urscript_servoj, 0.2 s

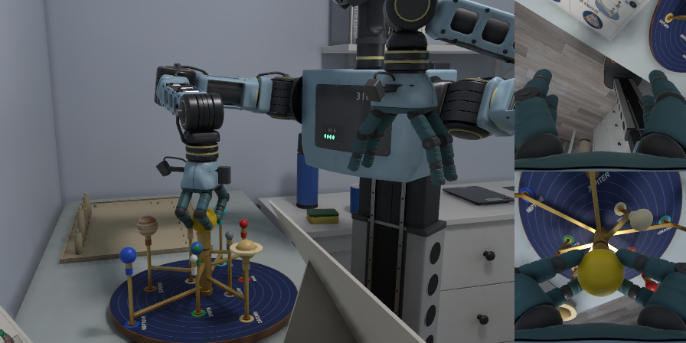R joints 99 33 -100 102 96 -83 -140, 454 -90 149, 0 -1 -100, -88 -48 0, 30, tips 19 -23 109, 19 23 110, -19 22 109, -19 -23 110. L joints 113 69 -85 120 -68 109 -35, 371 264 307, 0 0 -100, 0 -100 0, 112, tips 19 66 131, 19 -66 131, -19 -66 131, -19 66 131. Torso joints 721. Base. Camera 1008 615 448, -69 -70 -21, -71 70 0
servoj([1.7269, 0.5716, -1.7480, 1.7851, 1.6750, -1.4558, -2.4480]) # right
rq_move(186) # right
set_thumb([0.019, -0.023, 0.109]) # right
set_index([0.019, 0.023, 0.110]) # right
set_middle([-0.019, 0.022, 0.109]) # right
set_ring([-0.019, -0.023, 0.110]) # right
servoj([1.9768, 1.2004, -1.4786, 2.0967, -1.1939, 1.8953, -0.6053]) # left
rq_move(0) # left
set_thumb([0.019, 0.066, 0.131]) # left
set_index([0.019, -0.066, 0.131]) # left
set_middle([-0.019, -0.066, 0.131]) # left
set_ring([-0.019, 0.066, 0.131]) # left
set_torso([0.721])
set_base([0.000, 0.000, 0.0000])

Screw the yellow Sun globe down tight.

servoj([1.7457, 0.5701, -1.7659, 1.7849, 1.6926, -1.4429, -1.8148]) # right
rq_move(221) # right
set_thumb([0.019, -0.019, 0.107]) # right
set_index([0.019, 0.016, 0.107]) # right
set_middle([-0.019, 0.017, 0.107]) # right
set_ring([-0.019, -0.016, 0.107]) # right
servoj([1.9780, 1.1997, -1.4777, 2.0964, -1.1924, 1.8966, -0.6043]) # left
set_base([0.000, 0.000, -0.0002])
